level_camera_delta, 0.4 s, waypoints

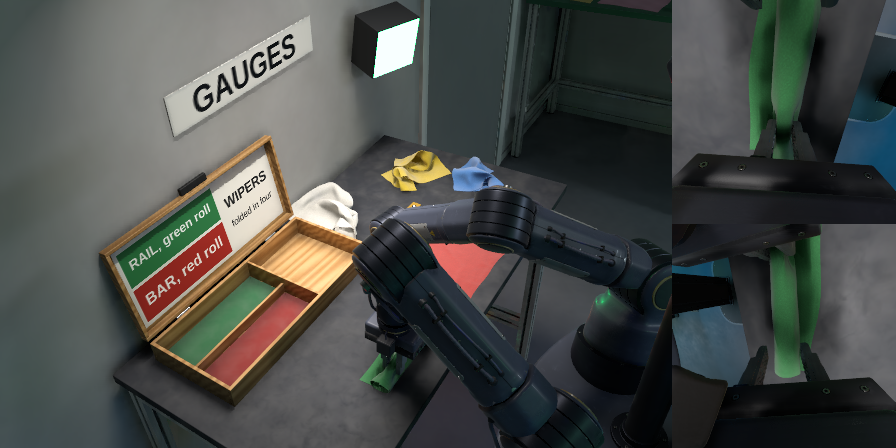R 112 1007 957, 24 96 -17, -79 29 54, 43. L 50 1042 848, -3 100 1, 83 3 -55, 21. Base. Camera 1068, -4 62 79, 100 7 0

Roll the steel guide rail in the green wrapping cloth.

R507497496519500528500 L495501503480500469493 B500500500
